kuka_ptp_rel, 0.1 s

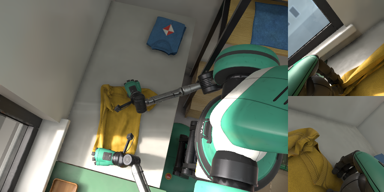R joints 4 13 -32 93 -34 -88 89, 425 -211 20, 9 -15 -99, 55 -82 17, 32, tips 15 23 124, 21 71 125, 4 70 125, -12 71 121, -28 73 109. L joints 22 37 -65 94 -26 -54 88, 484 135 28, 37 3 -93, -93 -7 -37, 0, tips 15 -38 125, 22 -52 126, 6 -51 126, -13 -47 122, -27 -49 110. Torso joints 447. Base. Camera 247 195 1199, 8 -32 -94, -97 -24 0

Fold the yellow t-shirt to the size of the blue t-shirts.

R: PTP_REL {A1 0.16, A2 -0.05, A3 0.48, A4 0.04, A5 0.91, A6 -0.03, A7 -0.67}
R: GRIP(32.4)
